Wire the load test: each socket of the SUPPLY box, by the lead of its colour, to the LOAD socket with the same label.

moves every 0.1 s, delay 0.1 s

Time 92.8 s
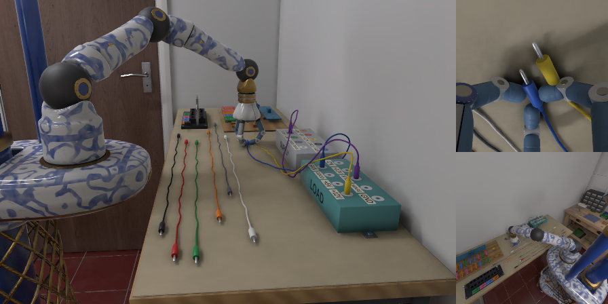C518 R515593554500600501558500418015t500485633i514508633m487508633e446496528

Rt500503497i493496496m507496496
Rt500505496i491494494m509495494
Rm509496495
Ri491495495
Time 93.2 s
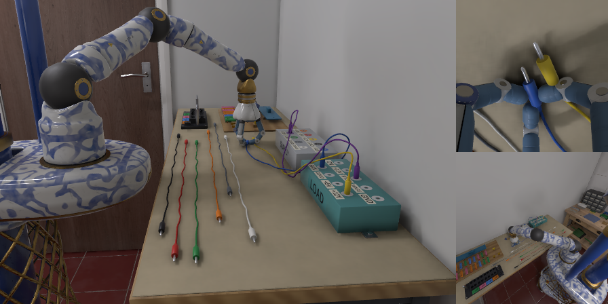C518 R515593554500600501558500418011t500488631i513508633m488505632e446496528

hold
hold
R498498498500498500500
R495496494500496500500
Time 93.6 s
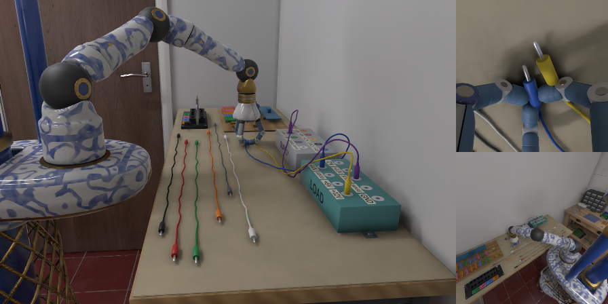C518 R515593554500600501558500418010t500488631i513508633m489504632e446496528

R492496489499493500500
R490497486499490501500
R491500488499491501500
R494502492500494500500t500503498
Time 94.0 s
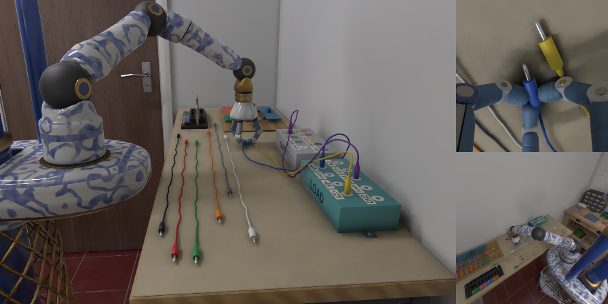C518 R512592550500600500566500425010t500488631i514507633m489504631e444492526

R497503496t500500499i494497496m504500498
Rt500494501i501501499m497504500
Rt500491502i505504500m492507501
Rt500491501i506504500m492507501
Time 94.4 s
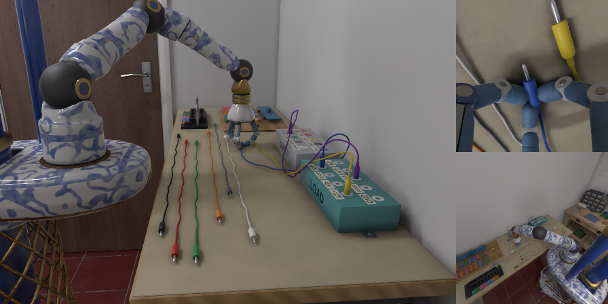C518 R510593548500600500570500428012t500486631i514507633m488504631e443490525

Rm494505501
Rt500498500i502501500
Rm499500500
hold
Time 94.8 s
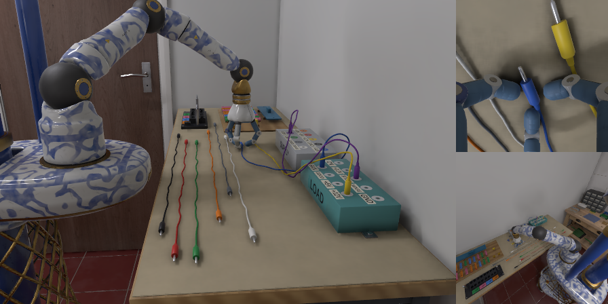C518 R510593548500600500570500428028t500478632i519511633m481511633e443490526

R500499500
R500498500
R500497500
R500497500
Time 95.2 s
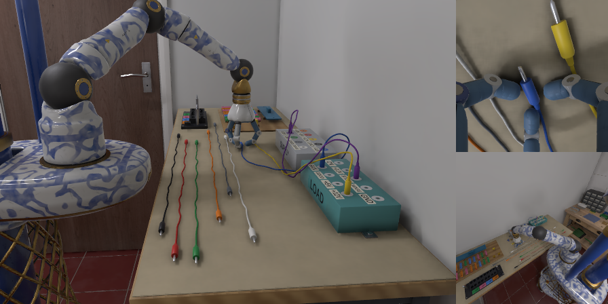C518 R510593548500600500569500428029t500478633i519511633m480511633e443490525

hold
hold
hold
R502491500504505502500
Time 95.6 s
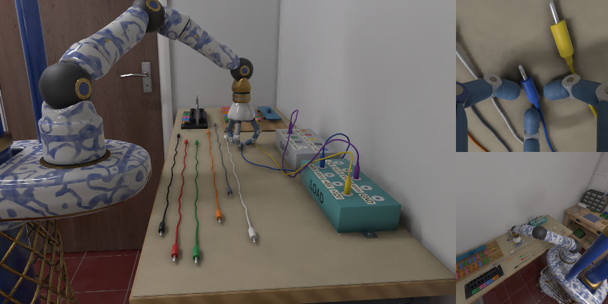C518 R510592548500600500569500428029t500478633i519511633m480511633e443490525

R504483501509510505500
R510480502514516507500
R515482505518520509500
R518484506520522509500
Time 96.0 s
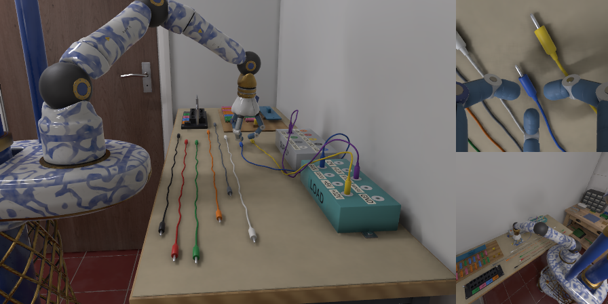C518 R513585549494599516555517418029t500478633i519511633m480511633e447486520

R518486506520523509500
R515490506518520508500
R512495505515516507500e514501487
R508500503512512505500e510502492
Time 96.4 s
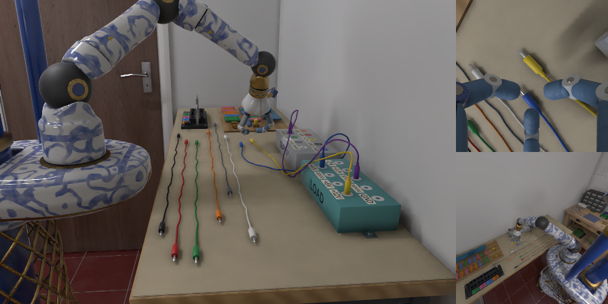C518 R520580553490589544525545414029t500478633i519511633m480511633e456484511

R504504501508509504500
R502504500504505502500
hold
hold
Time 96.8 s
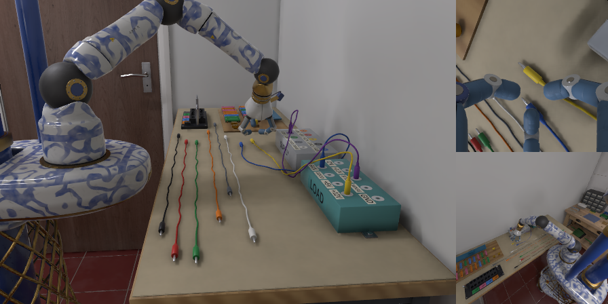C518 R521581554491584553513554417029t500478633i519511633m480511633e459485509

hold
R500503502
R500506505
R500510508501500500500
R499512510
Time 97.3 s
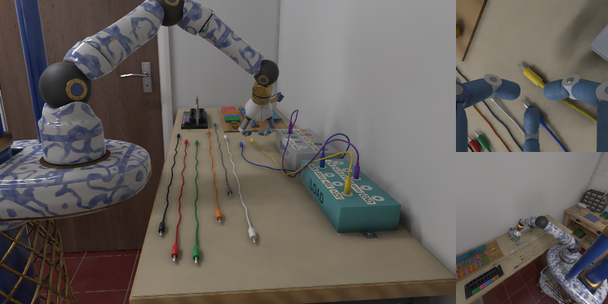C518 R521582555491584553513554417029t500478633i519511633m480511633e460486510

R500514511
R500514511500501500500
R499511507
R499509503
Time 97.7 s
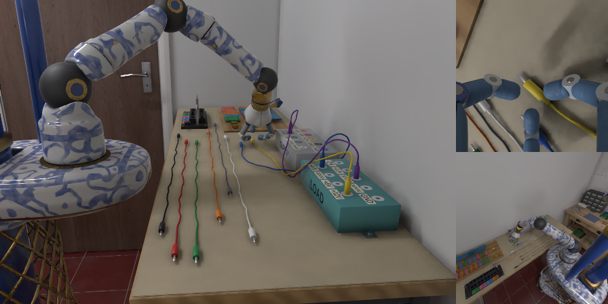C518 R521588559491584554512555417029t500478633i519511633m480511633e461490512

R500509501
R500509501t500503500i497499500m502500501
R498507500t500505500i496498500m503499501
R496505500t500505500m503499501
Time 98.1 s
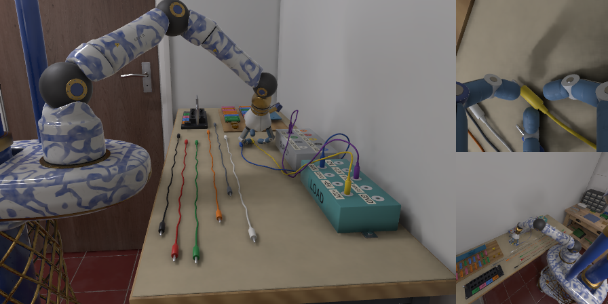C518 R522591560492584554512554417025t500478633i518510632m483509631e462492512

R496504501t500504500i496499501m503499501
Rt500504500i495500500m503499501
Rt500504500i495500500m503499501
Rt500499500i495499500m504499501
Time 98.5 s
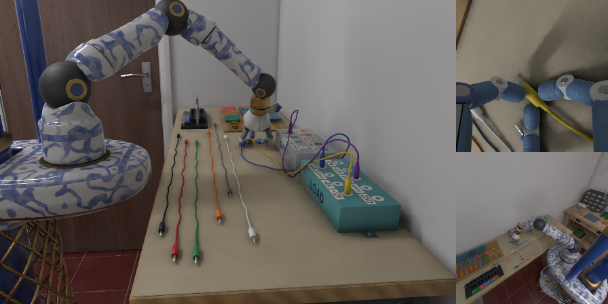C518 R521592560492584554513554417015t500484633i515507632m487507632e462492512

Ri500501500m504498500
Rt500500499i499501500m501500500
Rt500503499i496500498m503499498
Rt500505498i494499497m505498496
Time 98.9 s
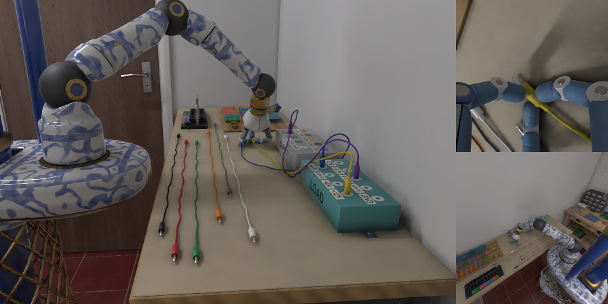C518 R520592560492584554512555417012t500484632i514505632m489505633e462492512

hold
Rt500502500i495499498m505499497
Ri494499497m506499496
Rm506498496
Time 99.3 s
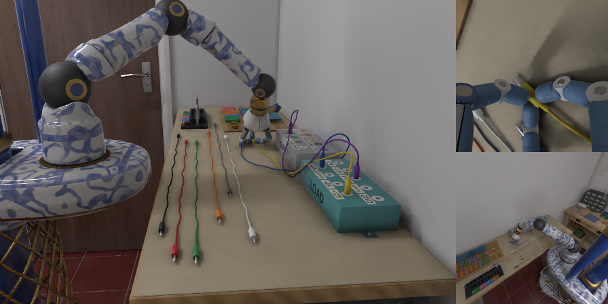C518 R521592560492584554512555417010t500487630i513505632m489505632e462492512

Rt500501500i493499496m507498495
hold
R499499501500500500500i492498495m508498495
R499496501
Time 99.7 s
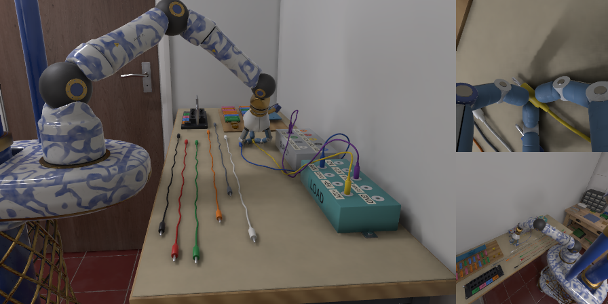C518 R521592560492584554512555417009t500487630i513505632m489505632e462492512

R500491500i492499495m509498494
R500486499
R500479500498497498500i491499495
R501471500496493495500
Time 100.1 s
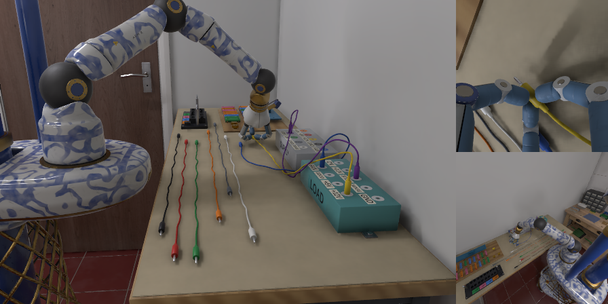C518 R520587560492584554513554417009t500488630i513505632m489505632e460489512

R505457497493488490500t500500501m508499495e482483502
R510448491489484487500
R517448486486480484500
R523454480485478483500m509499494
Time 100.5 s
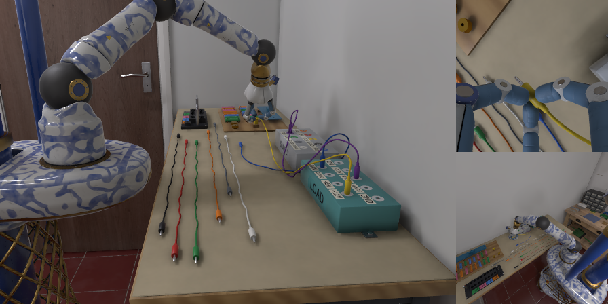C518 R524569557497591542537540416009t500488631i513506632m489505632e454482512

R527462476485478482500
R529468475485478482500
R530474474485478482500
R531481473485478482500
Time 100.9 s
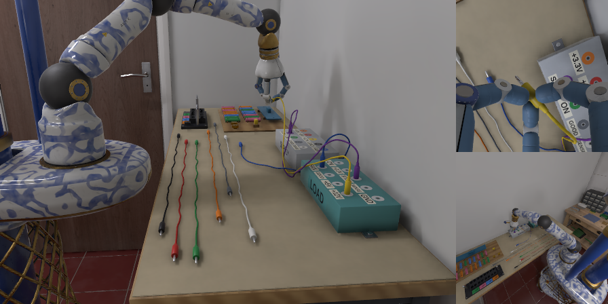C518 R536553547512597523570508429009t500488631i513506632m489505632e452479510

R531488473486478482500
R531495473486478482500
R530503472485478482500m509500494e498499502
R530510472485479482500
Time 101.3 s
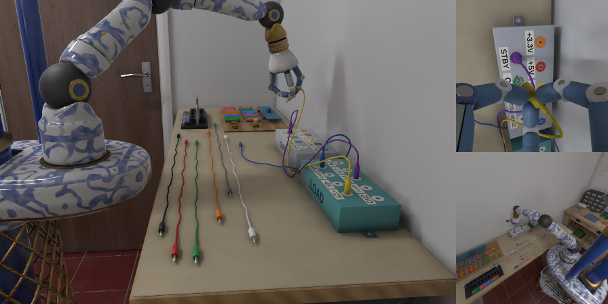C518 R550549535533594510587474458009t500488631i513506632m489505632e452478509

R529519473485479482500
R527526475486479482500m510500494
R520532481488482485500
R511535488491487489500t500503498i492497496m508497495
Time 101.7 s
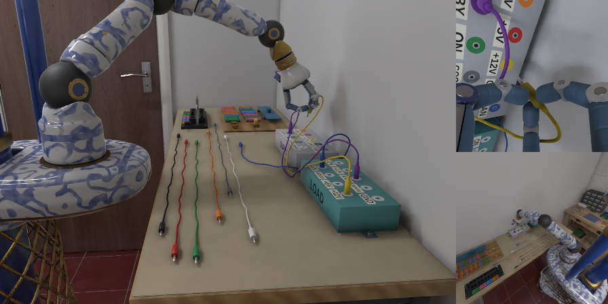C518 R563558524554584505584446493009t500488631i513506632m489505632e453478508

R504531494495492493500
R500524498498496496500
R499513499499498498500t500502500i492497495m509497495
hold
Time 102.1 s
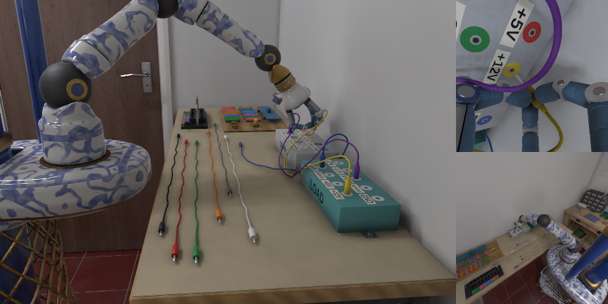C518 R565569521561579505579439506007t500490629i512505632m489504632e457481507

hold
Ri491497495
hold
R500502499
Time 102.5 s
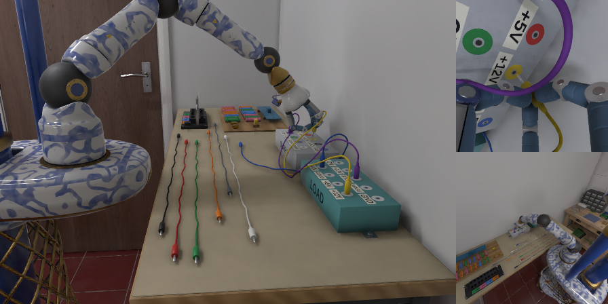C518 R565569522561579505579439507007t500491630i512505633m489504633e457481507

R500505498t500502500m510497494
R501505499
R501504499
R500503500
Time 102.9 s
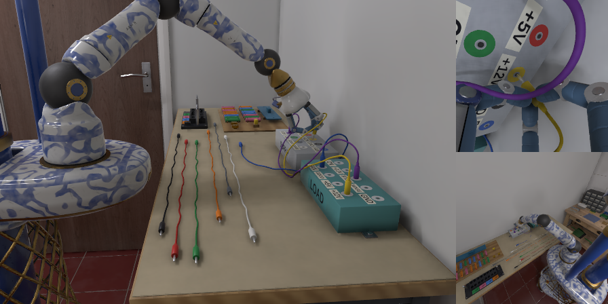C518 R566571521561579505579439507007t500491630i512505633m489504633e457481507

R499503500
R499501501500500505500
R499500500499500511500
R499500500499500514500
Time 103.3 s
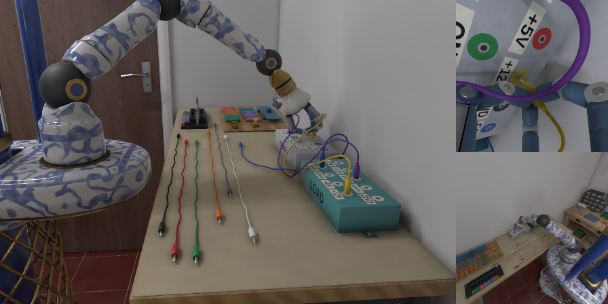C518 R565572521557582505582443507006t500492630i512505633m489504633e458482507

R498500501499500514500
R499499501499500514500i490496494
R499499501499500513500
R499500500500500508500t500501499
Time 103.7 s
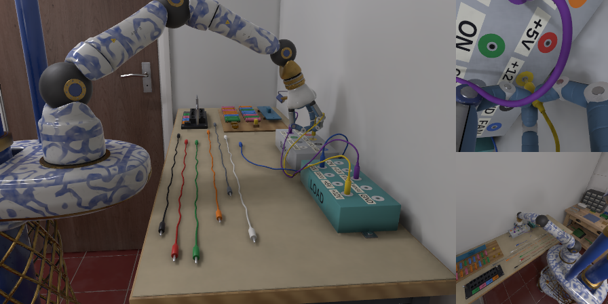C518 R564572521539592503592461508006t500492630i512505633m489503633e463487506

Rm511497493
R499501500500500501500
Rt500501500
hold
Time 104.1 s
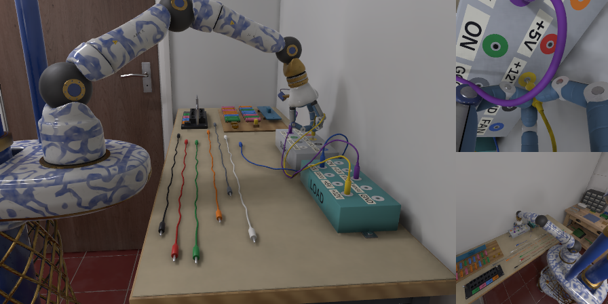C518 R564572521534594503593465508006t500492630i513504633m488503633e466489505

Rt500502499i488496493m512496492
Rt500505497i485494489m516494488
Ri484494489m517494488
R500502501i484493489
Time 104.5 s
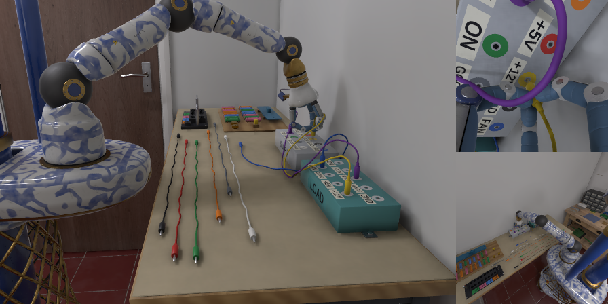C518 R564572521534594503594466508006t500493630i512505633m488503633e466489505

R500503501t500505497
R500504501
R500506501i484493488
R500507501
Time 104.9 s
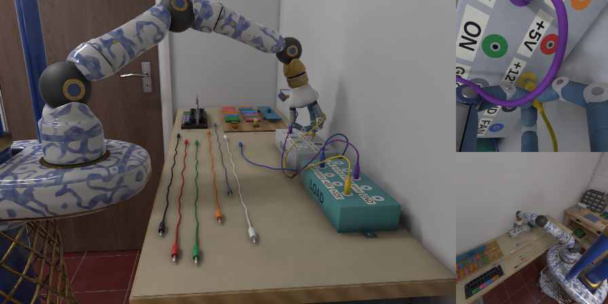C518 R564573521535594503593465508005t500493629i512505633m488503634e466490505

R500506500
R500503500
hold
hold
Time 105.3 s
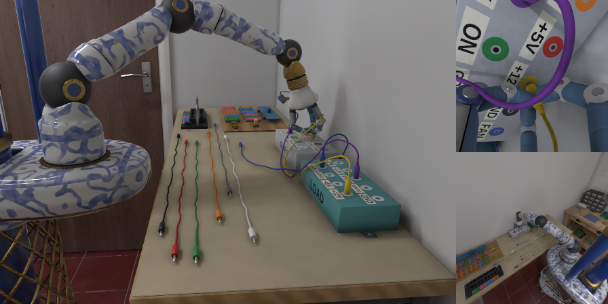C518 R564574522534594503594466508005t500494629i512506633m488502634e467490505

Rm517494488
R500500501t500502499i487493490m515495490
R500498501t500497502i494497495m507500495
R501494501t500491503i501501498m499504498
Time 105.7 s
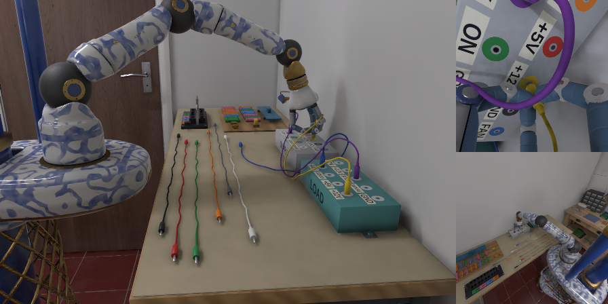C518 R564574522534594503594466508005t500493629i512506633m488502634e467490505

R502490501t500490504i503503499m497505499
R502488500t500501503i499501500m503504500
R501492500t500504501i500501501m502503500
R501495500t500505500m501502500
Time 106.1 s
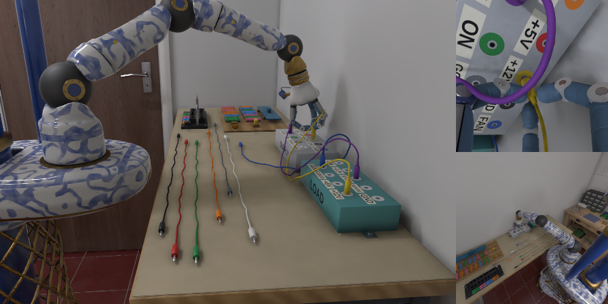C518 R564570522534594503594466508011t500488633i513507633m488506633e466489505

Rt500505500i501501500m499501500
Rt500505500
Rt500505500
Rt500505500
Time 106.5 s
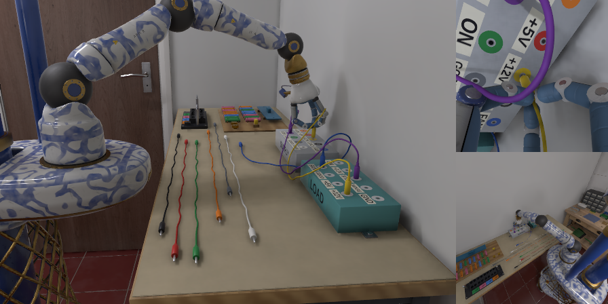C518 R565570522534594503594466508007t500494633i513508633m488507633e466489504

hold
Rt500504497i495497497m505497497
R501503500t500507494i490494494m510494494
R501506500t500509492i487493491m512493491
R500507499i490494494m510494493
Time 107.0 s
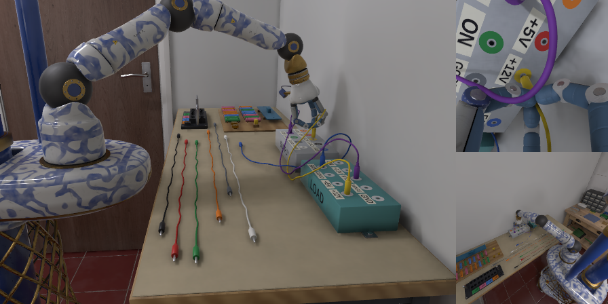C518 R565570522534594503594466508000t500497632i510506631m491505631e466489504

R500509499
R500512500t500507495
R501514500i492494494
R501517500500501501500
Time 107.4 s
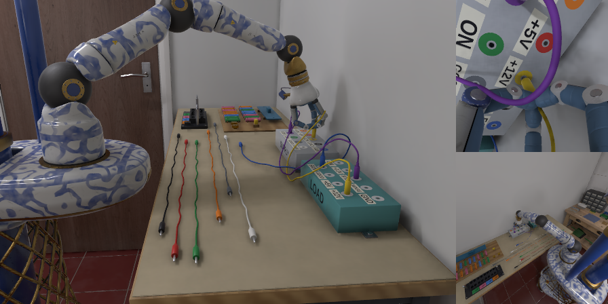C518 R564571522535594503593465508000t500499630i508506630m492506630e467490505

R501519500
Rt500506497
Rm508492496
R503509500t500501500i495496498m505494498
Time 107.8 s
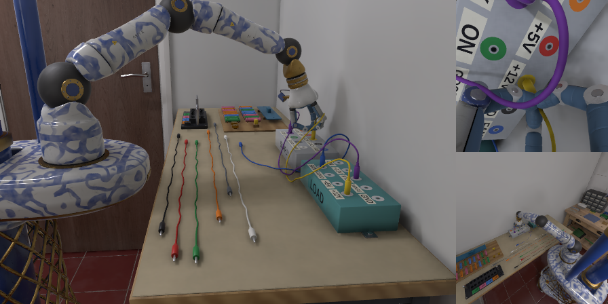C518 R564573522535594504593465507000t500499629i508506629m493507629e467490505

R503505500t500492502i501499501m499498501
R503501500t500486503i505501503m495501503e500503502
R501497500t500486504i505503504m494502504e499501502
R501495500t500488504i505503504m494503504e499499501
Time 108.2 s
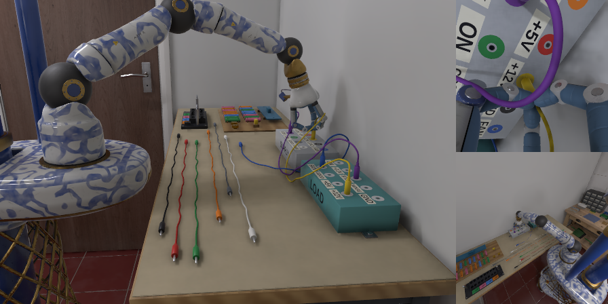C518 R565573522534594503594466507003t500493630i510505630m491505629e467491505

R500495499i502502502m497502502
R500497500t500499500i501500500
R500498500t500502499
Rt500503499
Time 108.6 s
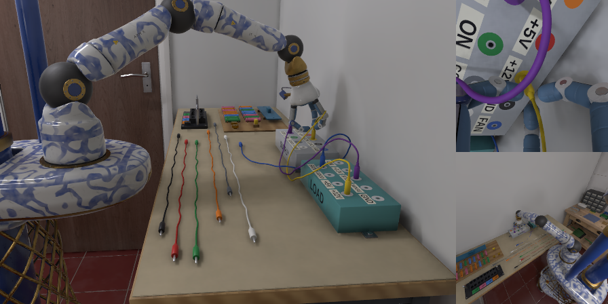C518 R565571522534594503594466507017t500482633i514508633m486508633e466490505

Rt500502500
R499498500t500498500i503502500m497502500
R492491499502503501500t500494500i505504500m493504500
R484481499504507504500t500494500m493505499
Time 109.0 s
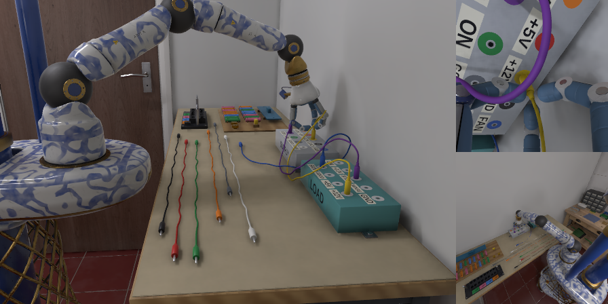C518 R565571522534594503594466507016t500484633i514508633m486508633e466490505

R473471500506513507500i503502500m494504499
R465466503508519510500m496503500
R462470507510523512500
R464479510512525514500m501499501
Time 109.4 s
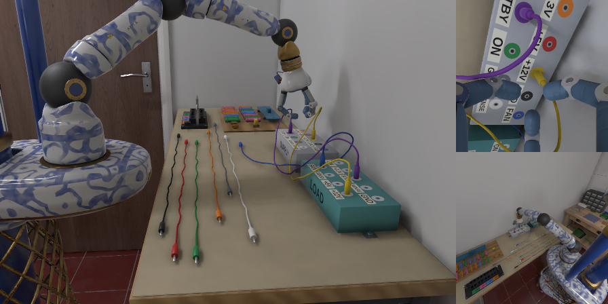C518 R554560522527596506596474487029t500478633i519511633m479513632e460481504

R468487512512525514500m502498500
R470492514512525514500m503498500
R470498515512525514500
R470504514512525514500
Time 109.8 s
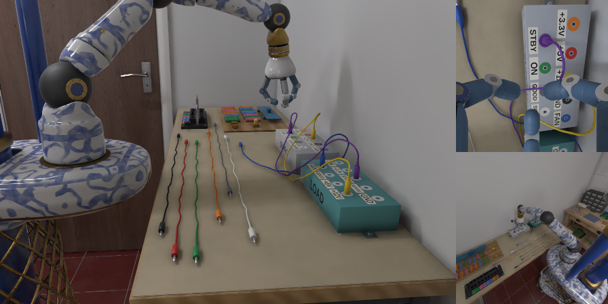C518 R539553527511598516587498450029t500478633i519511633m480512633e454474503

R470510514512525514500e490494501
R470516515512525513500
R470522515511524513500
R470527514511524513500
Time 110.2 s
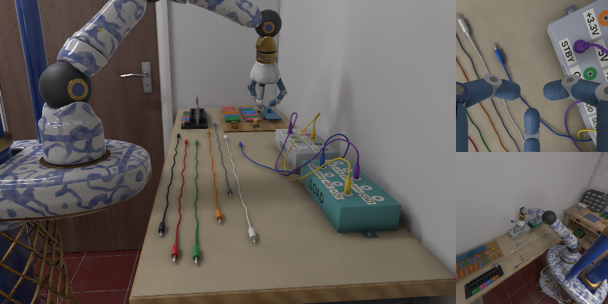C518 R526557534501595531560525424028t500478633i519511633m481511632e449471502

R471534514512525513500
R473538513512524513500
R479538509510520511500
R487536505507515508500
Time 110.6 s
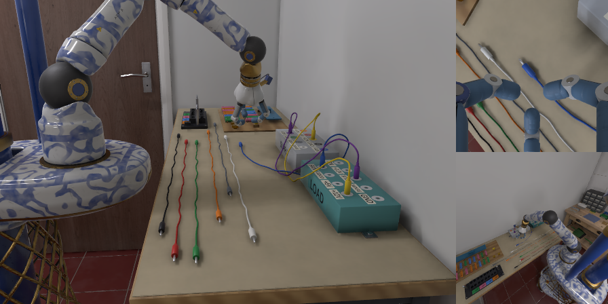C518 R513571541497588548523547415028t500478633i519511633m481511632e448470502

R493529502504509505500e511512506
R498521500503505503500
R499511500
hold
